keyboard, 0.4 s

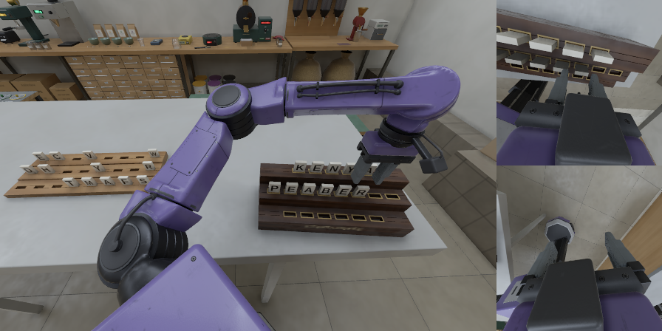R 636 170 -180, 0 100 0, 58 0 -82, 94. L 294 351 299, 0 100 0, 100 0 -5, 42. Base. Head 45 46. Camera 1556, 0 72 69, 100 0 0

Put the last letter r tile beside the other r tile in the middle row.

L> a76 r28 w24 q1
